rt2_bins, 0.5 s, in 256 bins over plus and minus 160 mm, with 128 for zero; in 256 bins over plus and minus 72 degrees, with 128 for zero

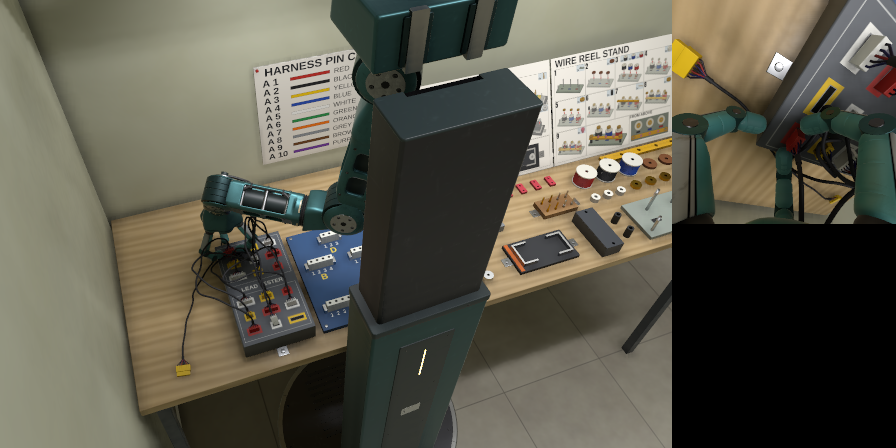R 288 273 821, -12 0 -99, -99 2 12, 39, tips 0 -29 136, 24 14 136, -23 13 136. Base. Camera -630 386 1924, 61 -26 -75, -38 -93 2

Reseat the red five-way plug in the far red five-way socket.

0 128 128 128 128 128 128 184 128 132 126 129 129 129 127 128 129 128 128 128
